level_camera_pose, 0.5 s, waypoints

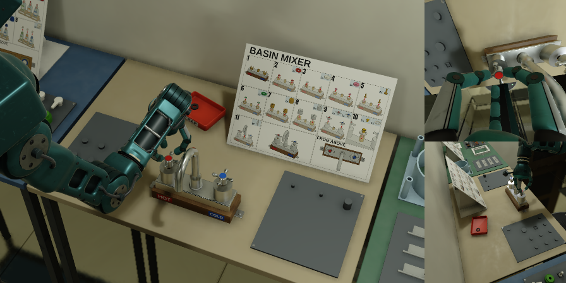R -114 1223 1119, 0 100 0, 44 0 -90, 32, tips 0 -18 149, 22 13 152, -24 14 153. Base. Camera 1383, 0 73 68, 100 0 0
R472806530500600500544500410032t500500500i500500500m500500500 B500500500

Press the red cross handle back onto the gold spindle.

R458795523500600500558500419041t500491503i503501500m499501500
